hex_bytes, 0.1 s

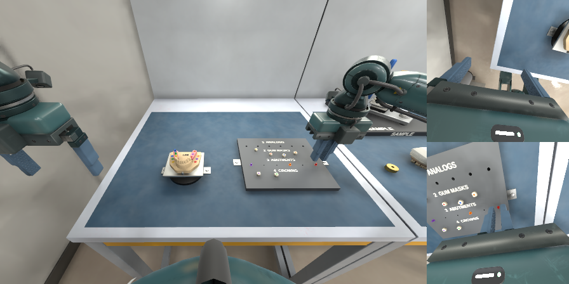R 285 307 309, 0 100 -1, 100 0 1, 13. L -276 227 197, 0 100 0, 100 0 0, 110. Base. Head 0 40. Camera 351, 0 64 77, 100 0 0

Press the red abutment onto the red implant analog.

800800800800800800E1E800800800800800800000800800800800800
